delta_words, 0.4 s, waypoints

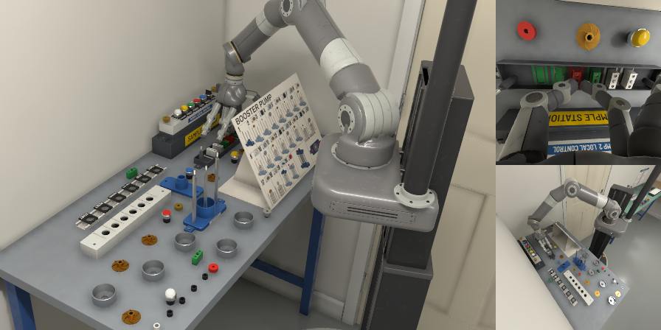R -9 985 1819, -4 100 -7, -49 -8 -87, 2, tips 0 -13 176, 30 125 157, 0 12 178, -30 125 157. Base. Camera 1903, 3 53 85, 100 -6 0

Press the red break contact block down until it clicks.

R down 10 tipaway 0 close 2t500511496i500499502m500485494r500498502 B499500500
